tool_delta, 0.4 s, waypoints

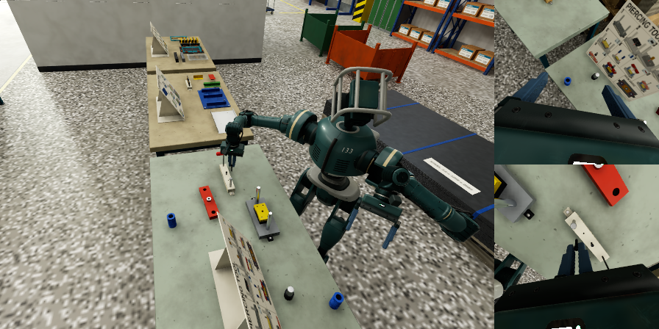R -25 859 1008, -1 100 0, -99 -1 16, 8. L 422 681 480, -36 75 -56, -84 0 54, 104. Base. Camera 1024, 4 65 76, 100 -6 0

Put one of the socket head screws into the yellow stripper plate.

R566433472500500471492 L501500499 B500500500
